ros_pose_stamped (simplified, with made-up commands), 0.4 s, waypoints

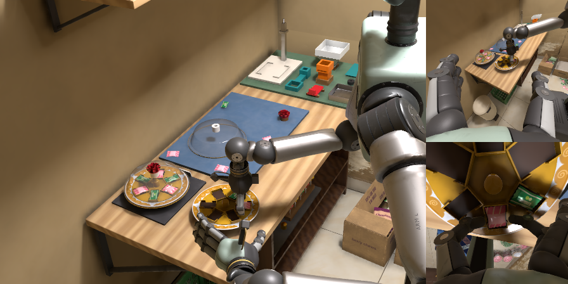R 468 -121 41, -1 -6 -100, 9 -99 6, 38, tips 0 -29 129, 23 102 130, 0 27 131, -23 102 130. L 403 310 351, 34 -91 -22, -91 -26 -32, 126, tips 0 76 145, 23 -74 147, 0 -74 147, -23 -74 147. Camera 170 1180 1230, 23 -79 -57, -97 -22 -8
right_pose: {position: {x: 0.4676, y: -0.1213, z: 0.0414}, orientation: {x: 0.998, y: 0.046, z: -0.005, w: 0.031}}
right_gripper: {position: 0.0381}
right_thumb: {thumb_x: 0.0000, thumb_y: -0.0289, thumb_z: 0.1286}
right_index: {index_x: 0.0230, index_y: 0.1017, index_z: 0.1295}
right_middle: {middle_x: 0.0000, middle_y: 0.0269, middle_z: 0.1307}
right_ring: {ring_x: -0.0230, ring_y: 0.1017, ring_z: 0.1295}
left_pose: {position: {x: 0.4029, y: 0.3100, z: 0.3506}, orientation: {x: 0.560, y: -0.544, z: 0.565, w: 0.267}}
left_gripper: {position: 0.1261}
left_thumb: {thumb_x: 0.0000, thumb_y: 0.0757, thumb_z: 0.1449}
left_index: {index_x: 0.0230, index_y: -0.0741, index_z: 0.1465}
left_middle: {middle_x: 0.0000, middle_y: -0.0741, middle_z: 0.1465}
left_ring: {ring_x: -0.0230, ring_y: -0.0741, ring_z: 0.1465}

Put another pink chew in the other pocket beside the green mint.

right_pose: {position: {x: 0.4655, y: -0.1313, z: 0.0548}, orientation: {x: 0.999, y: 0.042, z: -0.006, w: 0.031}}
right_gripper: {position: 0.0388}
right_thumb: {thumb_x: 0.0000, thumb_y: -0.0287, thumb_z: 0.1287}
right_index: {index_x: 0.0230, index_y: 0.1029, index_z: 0.1296}
right_middle: {middle_x: 0.0000, middle_y: 0.0279, middle_z: 0.1307}
right_ring: {ring_x: -0.0230, ring_y: 0.1029, ring_z: 0.1296}
left_pose: {position: {x: 0.4028, y: 0.3099, z: 0.3506}, orientation: {x: 0.560, y: -0.544, z: 0.565, w: 0.267}}
